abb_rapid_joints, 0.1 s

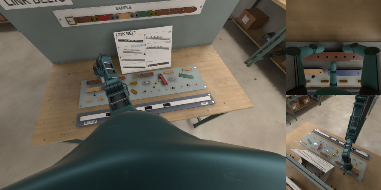R joints -16 49 41 31 -64 127, 637 208 11, 0 0 -100, -48 -88 0, 55, tips 0 -36 142, 31 18 142, -31 18 142. Torso joints 695. Base. Head -8 62. Camera 93 -9 713, 46 -7 -89, -15 -99 0
MoveAbsJ [-15.6,49.1,41.3,30.7,-63.7,127.1], vmax, fine, tool0;
g_MoveTo 55.3;
Set_thumb [0.0,-35.9,142.4];
Set_index [31.0,17.9,141.8];
Set_middle [-31.4,18.2,142.2];
Set_torso [695.4];
Set_base [0.0,0.0,0.0];
Set_head [-8.4,62.4];

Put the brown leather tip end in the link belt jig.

MoveAbsJ [-15.6,49.1,40.5,31.0,-62.9,126.6], vmax, fine, tool0;
g_MoveTo 53.3;
Set_thumb [0.0,-34.6,141.9];
Set_index [29.7,16.8,141.2];
Set_middle [-30.2,17.1,141.6];
